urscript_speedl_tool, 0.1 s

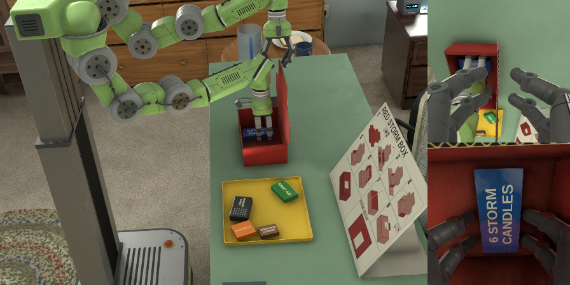R 87 1149 1614, 2 100 0, -3 0 100, 58, tips 18 -37 146, 18 37 147, -18 37 146, -18 -37 147. L 150 935 1715, -1 98 -19, 100 1 3, 26, tips 18 21 147, 18 -22 147, -18 -21 146, -18 21 147. Base. Camera 1172, -4 59 81, 100 8 0

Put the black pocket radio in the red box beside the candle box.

speedl(in_tool([0.004, -0.001, -0.028, 0.00, 0.00, 0.00]), a=5) # right
rq_move(137) # right
set_thumb([0.000, 0.000, 0.000]) # right
set_index([0.000, 0.000, 0.000]) # right
set_middle([0.000, 0.000, 0.000]) # right
set_ring([0.000, 0.000, 0.000]) # right
speedl(in_tool([0.000, 0.000, 0.000, 0.00, 0.00, 0.00]), a=5) # left
rq_move(202) # left
set_thumb([0.000, 0.000, 0.000]) # left
set_index([0.000, 0.000, 0.000]) # left
set_middle([0.000, 0.000, 0.000]) # left
set_ring([0.000, 0.000, 0.000]) # left
set_base([0.000, 0.000, 0.00])
